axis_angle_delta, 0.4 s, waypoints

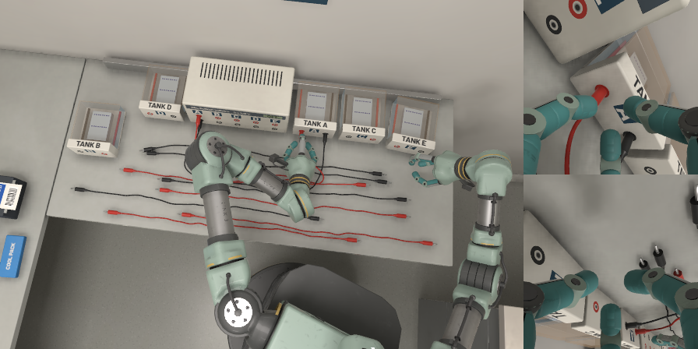R 626 -61 86, 4 50 -86, -82 51 26, 25, tips 0 -20 147, 18 11 147, -18 10 146. L 537 281 80, 84 31 -44, 40 18 90, 26, tips 0 21 146, 18 -11 147, -18 -11 147. Base. Camera 128 205 1242, 22 12 -97, 46 -89 0

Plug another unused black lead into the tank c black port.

right position: -0.2 0.6 -0.1; rotation: 0.06 -0.16 -0.99 0.9; gripper: 2.5; thumb: 0.0 0.0 0.0; index: 0.0 0.0 0.0; middle: 0.0 0.0 0.0
left position: 0.4 -2.5 1.1; rotation: -0.66 0.26 0.70 21.7; gripper: 2.6; thumb: 0.0 0.1 0.1; index: 0.0 0.0 0.0; middle: -0.1 0.0 0.0
base: 0.0 0.0 0.0
